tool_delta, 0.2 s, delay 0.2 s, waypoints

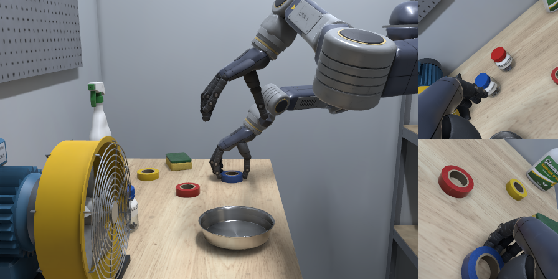R 59 377 1171, 0 100 0, -100 0 6, 54, tips 15 12 124, 21 81 125, 4 81 126, -13 77 121, -28 79 109. L 53 158 896, 0 100 0, 100 0 -6, 96, tips 15 12 123, 21 -106 124, 4 -106 125, -13 -107 122, -28 -104 102. Camera 396, 0 23 97, 100 1 0

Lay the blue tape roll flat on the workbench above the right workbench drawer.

R514514485500501500485t501517498i500489499m500492499r500496500l500496500 L499500500500500500500
